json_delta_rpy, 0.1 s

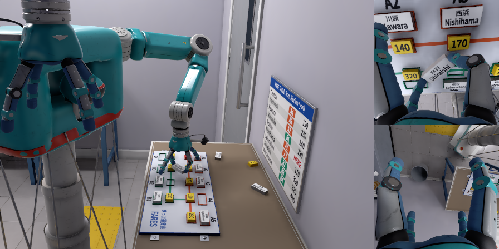R 366 -329 1281, 0 -1 -100, 23 97 -1, 126, tips 0 -73 123, 72 0 123, 0 72 123, -72 0 123. L 288 294 876, 1 0 -100, 91 -41 1, 55, tips 0 33 123, 90 0 113, 0 -35 123, -90 0 114. Base. Camera 717 -666 1435, -36 86 -35, 92 40 3

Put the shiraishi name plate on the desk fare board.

{"left": {"position": {"x": -19.0, "y": 5.0, "z": -2.1}, "rotation": {"roll": 0.0, "pitch": -0.2, "yaw": -8.4}, "grip": 0.32}}
